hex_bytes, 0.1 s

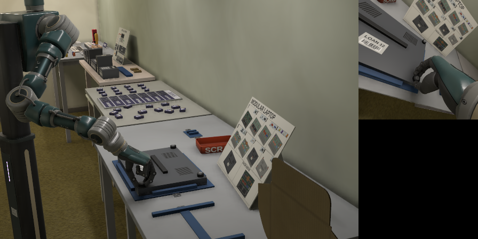R -156 655 1541, 3 100 1, 98 -3 18, 15, tips 11 33 124, 24 61 125, 7 64 125, -10 41 57, -22 41 51. Base. Camera 704, -1 28 96, 100 4 0

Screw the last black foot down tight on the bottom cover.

8088097FF7FE7F4938FFB8097E881980180B80F7FF81A80E800800800800800800800800800
